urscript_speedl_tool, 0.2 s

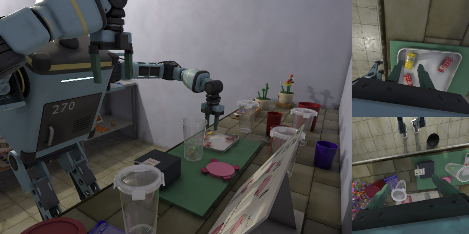R -174 83 653, 0 100 -1, 50 0 87, 110. L 193 393 1120, 1 100 -1, 74 -1 -67, 40. Base. Camera 450, 1 29 96, 100 -2 0

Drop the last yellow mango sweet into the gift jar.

speedl(in_tool([0.000, 0.000, 0.000, 0.00, 0.00, 0.00]), a=5) # right
rq_move(0) # right
speedl(in_tool([0.007, -0.002, 0.020, 0.00, 0.00, 0.07]), a=5) # left
rq_move(163) # left
set_base([0.000, 0.000, 0.00])
